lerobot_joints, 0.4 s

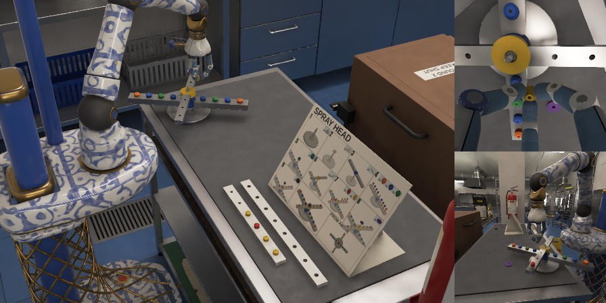R joints -48 34 -23 89 14 62 -6, 480 261 157, -3 -2 -100, 88 47 -4, 11, tips 0 -14 146, 11 7 146, -12 6 146. Torso joints 577. Base. Camera -191 -1420 1206, 34 72 -61, 91 -43 0
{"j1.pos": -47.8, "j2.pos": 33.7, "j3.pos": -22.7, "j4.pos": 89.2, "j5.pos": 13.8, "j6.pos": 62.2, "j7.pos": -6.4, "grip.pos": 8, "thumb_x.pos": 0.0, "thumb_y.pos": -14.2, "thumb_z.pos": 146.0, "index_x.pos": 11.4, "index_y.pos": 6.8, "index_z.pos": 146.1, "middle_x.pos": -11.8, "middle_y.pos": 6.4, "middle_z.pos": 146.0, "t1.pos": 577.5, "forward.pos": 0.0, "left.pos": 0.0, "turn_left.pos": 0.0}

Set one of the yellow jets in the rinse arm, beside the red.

{"j1.pos": -50.4, "j2.pos": 43.6, "j3.pos": -20.8, "j4.pos": 72.8, "j5.pos": 15.6, "j6.pos": 68.0, "j7.pos": 0.4, "grip.pos": 0, "thumb_x.pos": 0.0, "thumb_y.pos": -8.7, "thumb_z.pos": 143.8, "index_x.pos": 3.7, "index_y.pos": 2.2, "index_z.pos": 142.5, "middle_x.pos": -5.5, "middle_y.pos": 2.4, "middle_z.pos": 142.9, "t1.pos": 577.3, "forward.pos": 0.0, "left.pos": 0.0, "turn_left.pos": 0.0}
